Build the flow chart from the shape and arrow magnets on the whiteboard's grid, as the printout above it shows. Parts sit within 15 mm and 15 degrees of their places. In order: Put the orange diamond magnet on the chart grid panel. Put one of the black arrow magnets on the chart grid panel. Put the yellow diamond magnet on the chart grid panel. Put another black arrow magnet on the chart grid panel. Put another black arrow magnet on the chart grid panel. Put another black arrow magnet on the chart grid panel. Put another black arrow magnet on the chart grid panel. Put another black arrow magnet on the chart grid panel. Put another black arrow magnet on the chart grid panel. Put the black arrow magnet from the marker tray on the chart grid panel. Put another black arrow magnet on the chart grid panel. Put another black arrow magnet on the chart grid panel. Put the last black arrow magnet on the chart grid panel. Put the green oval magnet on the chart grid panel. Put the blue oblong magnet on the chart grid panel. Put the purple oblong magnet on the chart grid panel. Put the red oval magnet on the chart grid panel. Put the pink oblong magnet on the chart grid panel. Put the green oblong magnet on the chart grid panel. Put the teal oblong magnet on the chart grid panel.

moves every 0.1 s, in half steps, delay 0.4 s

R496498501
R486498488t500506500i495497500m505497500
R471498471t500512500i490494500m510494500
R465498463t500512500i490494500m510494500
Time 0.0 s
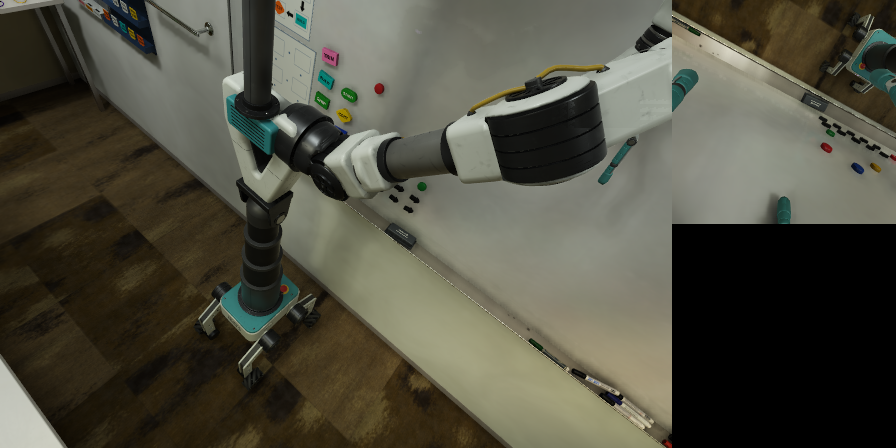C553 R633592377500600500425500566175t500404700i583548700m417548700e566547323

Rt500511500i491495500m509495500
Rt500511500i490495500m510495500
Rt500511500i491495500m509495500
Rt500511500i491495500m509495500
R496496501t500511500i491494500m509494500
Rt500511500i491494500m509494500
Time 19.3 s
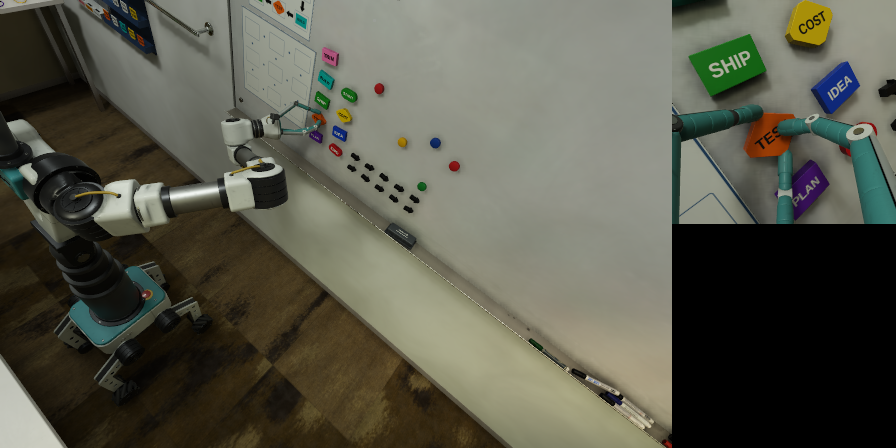C553 R521685494593497536522584451028t500470699i499500696m473517699e485658388

Rm509484496
hold
Ri501501501
hold
R492498501
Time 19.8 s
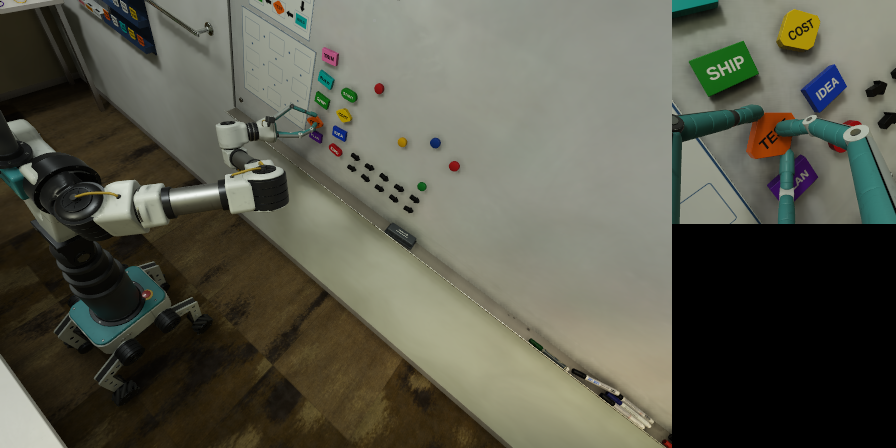C553 R517685489593497536522584451029t500471699i498499696m475518699e486658386

R476502512
R454506528
R424512552500500502500
R401516570502500502500
R385520583503500504500e457522617
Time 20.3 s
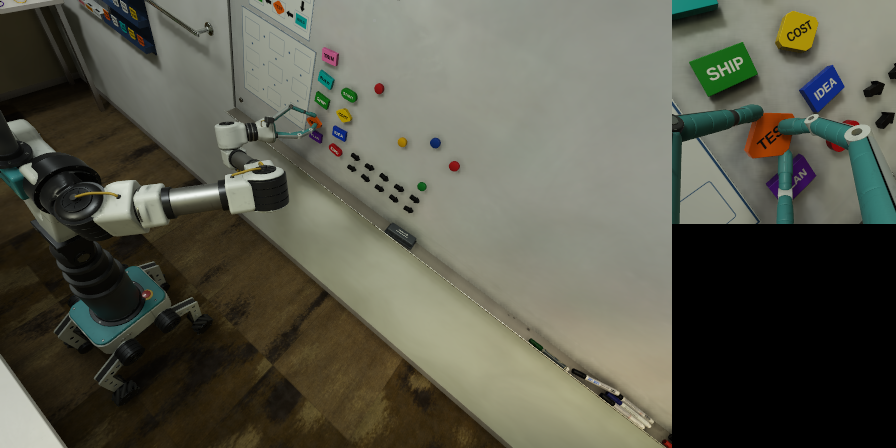C553 R517685489593497536522584451028t500471699i500500698m473517699e486658386

R380522590503500504500e448524623
R382522594503500504500e438526624
R387522597503500504500e433530617
R397522597e429532608
R411518593502500502500e429528596
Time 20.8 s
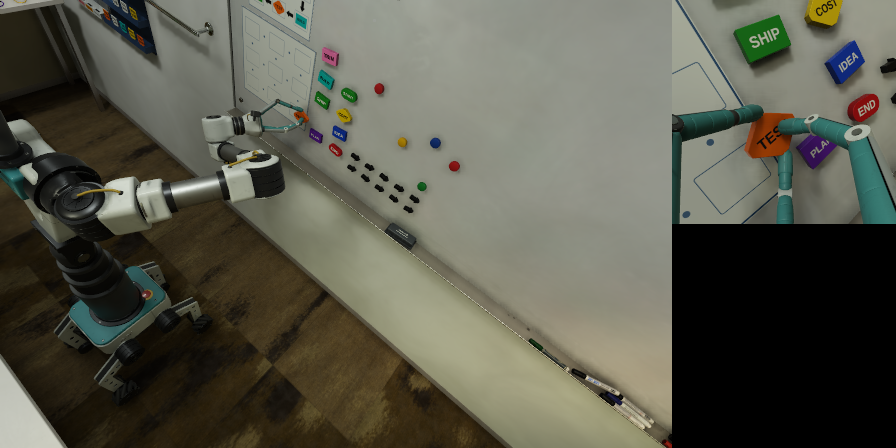C553 R503688499593498536521585451028t500471699i500500698m473517699e481661400

R428516577502500502500
R448512564502496502500
R480506546502488502500
R506500533500474500500
R525496518500458500500
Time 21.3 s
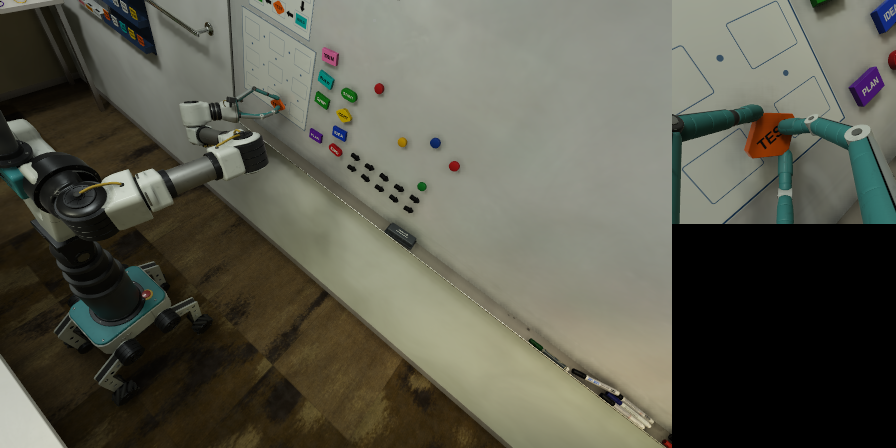C553 R481693518593500536519586452028t500471699i500500698m473517699e467666424

R528498507500446500500t500508498m509489497
R518500501500448500500t500503499m503496499
R509500503500458500500t500500499m501501500
R494502513500468500500t500499500i500500501m500502500
R479502522500476500500t500499500i502501501m499501499
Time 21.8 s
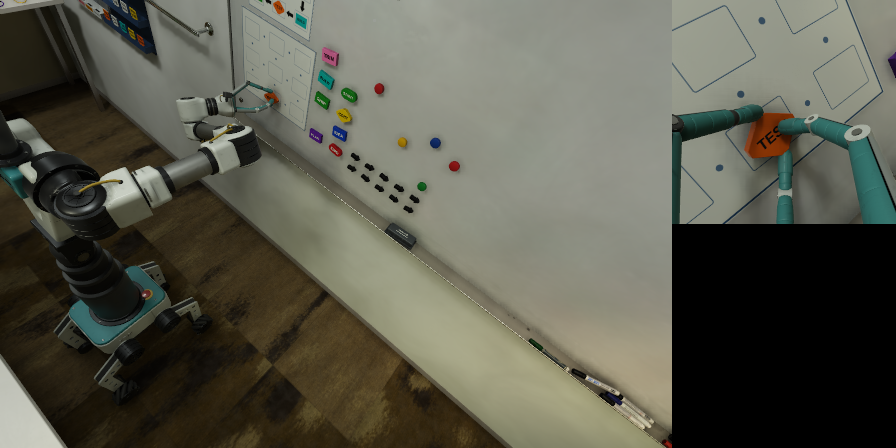C553 R476695529589500546523587455028t500470699i500500698m473517699e465666427

R469500532500480500500t500498500i504503502m498501500e500494500
R463500535500484500500t500495500i509505502m495502500e493492509
R462498537500488500500t500492500i520512503m492503500
R464498537498492500500t500495501i528516503m495502500
R469498532t500499500i532518502m499500500
